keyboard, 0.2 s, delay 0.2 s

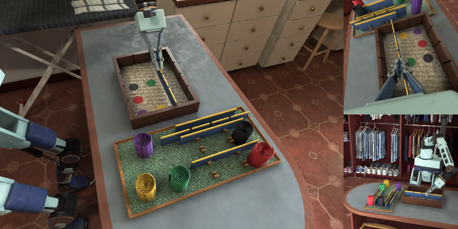R -33 487 593, 20 79 -58, -94 -1 -34, 2. Base. Camera 567, 3 80 60, 100 -3 0

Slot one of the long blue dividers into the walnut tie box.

> f5 x2
